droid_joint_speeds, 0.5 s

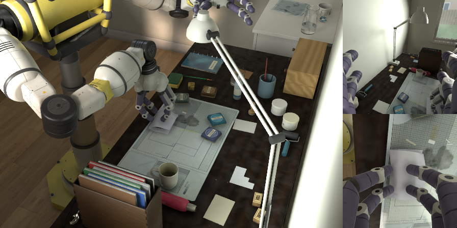R joints 75 13 -87 112 66 -93 74, 532 56 794, 15 6 -99, 91 38 17, 31, tips 29 -28 234, 29 28 235, -29 28 234, -29 -28 234. L joints 12 54 11 126 102 -48 68, 663 350 1210, 61 -79 -7, -79 -61 3, 202, tips 29 117 235, 29 -117 234, -29 -117 234, -29 117 234. Torso joints 610. Camera 1443 -1003 1953, -48 60 -64, 79 61 -1

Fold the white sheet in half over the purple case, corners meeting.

[0.00, 0.00, -0.01, 0.00, -0.02, 0.01, -0.01, 0.85, 0.000, 0.003, 0.000, 0.000, -0.004, 0.002, 0.000, -0.003, 0.000, 0.000, 0.002, 0.001, 0.00, 0.00, 0.00, 0.00, 0.00, 0.00, 0.00, 0.00, 0.000, 0.000, 0.000, 0.000, 0.000, 0.000, 0.000, 0.000, 0.000, 0.000, 0.000, 0.000, 0.000]
